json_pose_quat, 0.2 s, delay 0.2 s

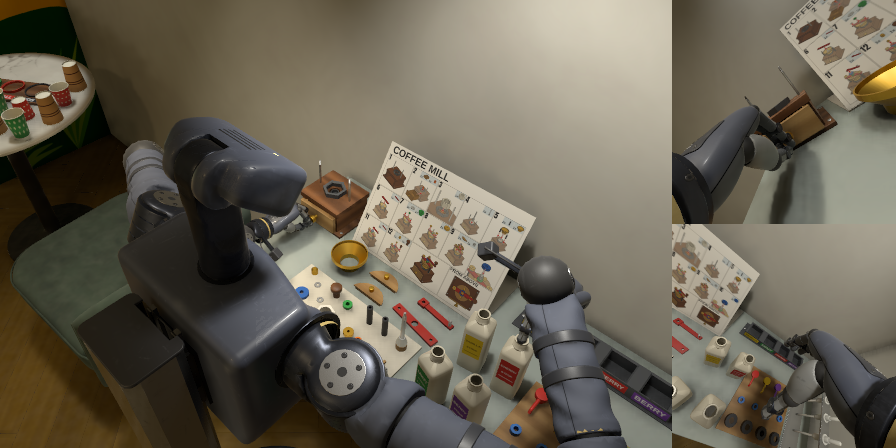R 440 -329 1140, 0 0 -100, 100 0 0, 96, tips 15 -12 123, 21 106 124, 4 106 125, -13 107 122, -28 104 102. L 527 375 834, 67 -1 -74, -74 1 -67, 0, tips 15 -42 123, 24 -50 126, 5 -49 124, -10 -41 60, -21 -40 55. Base. Camera -221 -497 1939, 51 51 -70, 70 -71 -1
{"right": {"position": [0.440, -0.329, 1.140], "rotation": [0.000, -0.707, -0.707, 0.000], "gripper": 0.096, "thumb": [0.015, -0.012, 0.123], "index": [0.021, 0.106, 0.124], "middle": [0.004, 0.106, 0.125], "ring": [-0.013, 0.107, 0.122], "little": [-0.028, 0.104, 0.102]}, "left": {"position": [0.527, 0.375, 0.834], "rotation": [0.249, -0.657, 0.664, -0.256], "gripper": 0.000, "thumb": [0.015, -0.042, 0.123], "index": [0.024, -0.050, 0.126], "middle": [0.005, -0.049, 0.124], "ring": [-0.010, -0.041, 0.060], "little": [-0.021, -0.040, 0.055]}, "base": [0.000, 0.000, 0.000]}

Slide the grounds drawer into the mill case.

{"left": {"position": [0.532, 0.374, 0.834], "thumb": [0.015, -0.043, 0.123], "index": [0.023, -0.049, 0.125], "middle": [0.006, -0.049, 0.124], "ring": [-0.010, -0.042, 0.060]}}
